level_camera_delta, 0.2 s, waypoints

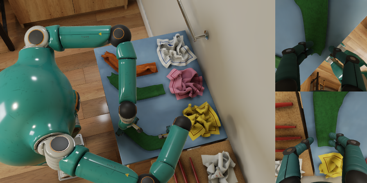R 231 1378 373, 0 100 0, -27 0 96, 40, tips 0 -29 146, 12 28 146, -12 28 146. L 16 1378 428, 0 100 -1, -68 -1 -73, 40, tips 0 29 146, 12 -28 146, -12 -28 146. Base. Camera 2180, 4 91 41, 100 -5 0

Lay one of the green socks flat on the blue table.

R500501500500500500491t500504500i500496500m500496500 L500501500500500500491t500496500i500503500m500504500 B500500500
